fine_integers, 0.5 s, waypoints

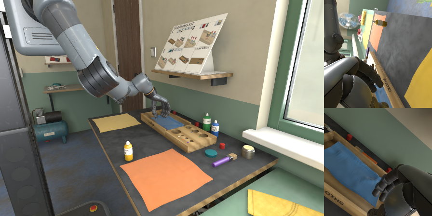R 517 -130 105, 0 1 -100, 100 -2 0, 25, tips 17 26 124, 25 67 125, 6 67 125, -14 67 121. L 379 102 153, 63 -5 -77, 7 100 0, 29, tips 17 -24 124, 26 -69 124, 6 -70 124, -15 -70 121. Camera 37 -895 417, 52 80 -29, 84 -55 -1
51695,-12965,10454,-22441,-21947,-120,2452,1684,2617,12372,2535,6727,12492,560,6711,12469,-1441,6742,12097,37886,10231,15334,872,24555,-367,2922,1659,-2365,12370,2554,-6906,12446,560,-6966,12430,-1463,-6994,12114

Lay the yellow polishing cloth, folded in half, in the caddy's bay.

51732,-12981,10444,-22444,-21951,-118,2465,1695,2568,12385,2554,6743,12496,560,6705,12475,-1442,6748,12094,38162,20044,12159,-14310,25809,-310,2913,1673,-2309,12354,2574,-6981,12432,560,-7014,12460,-1411,-6907,12111
